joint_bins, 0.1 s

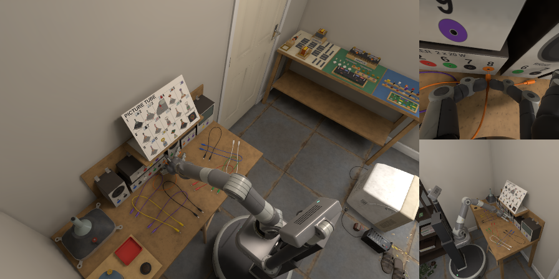R joints -33 32 -28 106 -49 4 149, 775 73 46, 71 -11 -70, -1 -99 14, 3, tips 0 -16 159, 30 126 156, 0 10 162, -30 126 155. Torso joints 532. Camera 117 593 1460, 33 -49 -81, -77 -63 7

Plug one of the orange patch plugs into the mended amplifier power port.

130 129 130 126 128 129 127 0 128 128 128 128 128 128 128 128 128 128 128 128 128
